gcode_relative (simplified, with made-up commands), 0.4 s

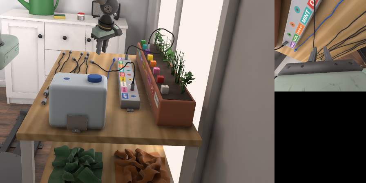R 527 73 114, -10 31 -94, -72 -68 -15, 23. Base. Camera 540 -1276 470, 12 92 -37, 99 -9 10

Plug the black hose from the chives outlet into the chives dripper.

G91 G1 X-13.5 Y76.6 Z-11.3 A9.1 B12.9 C-5.2 S22.6
